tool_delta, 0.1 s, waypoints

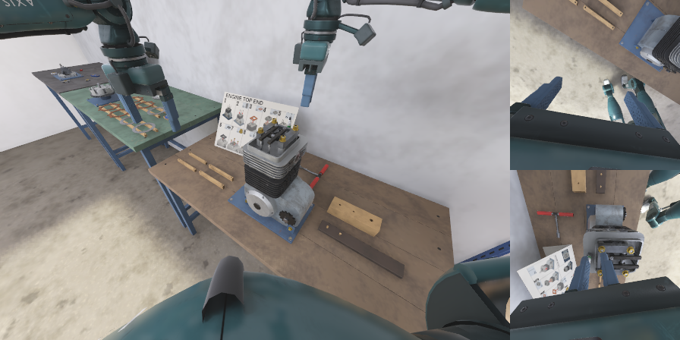R 131 162 437, 0 100 0, -38 0 -92, 20. L -244 196 385, 0 100 0, 94 0 -34, 110. Base. Head -7 43. Camera 582, 0 68 73, 100 0 0

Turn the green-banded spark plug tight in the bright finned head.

R527518491500500500500 L500501499500500502500 B500500500 E501500
